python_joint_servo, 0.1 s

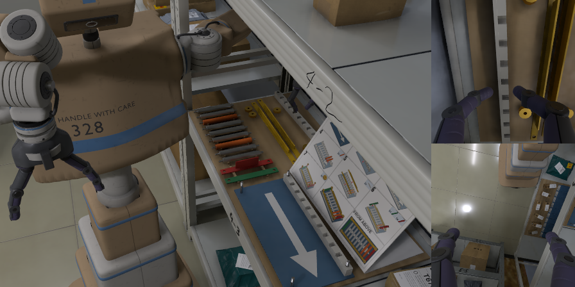R joints 150 9 -123 83 -84 60 59, 367 -179 453, 0 0 -100, 0 100 0, 126, tips 0 -74 146, 0 74 147. L joints 85 122 -117 65 -62 15 118, -68 723 79, 0 0 -100, -13 -99 1, 29, tips 0 23 146, 0 -23 147. Torso joints 548. Base. Camera 996 -203 1046, -68 37 -64, 47 88 0
right.servo_j([2.619, 0.156, -2.144, 1.441, -1.468, 1.045, 1.023])
right.gripper.move(0.126)
right.move_thumb(0.000, -0.074, 0.146)
right.move_index(0.000, 0.074, 0.147)
left.servo_j([1.487, 2.137, -2.044, 1.141, -1.083, 0.267, 2.067])
left.gripper.move(0.029)
left.move_thumb(0.000, 0.023, 0.146)
left.move_index(0.000, -0.023, 0.147)
torso.move(0.548)
base.move(0.000, 0.000, 0.000)

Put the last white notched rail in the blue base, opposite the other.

left.servo_j([1.499, 2.135, -2.061, 1.137, -1.075, 0.265, 2.067])
left.move_thumb(0.000, 0.022, 0.146)
left.move_index(0.000, -0.023, 0.146)
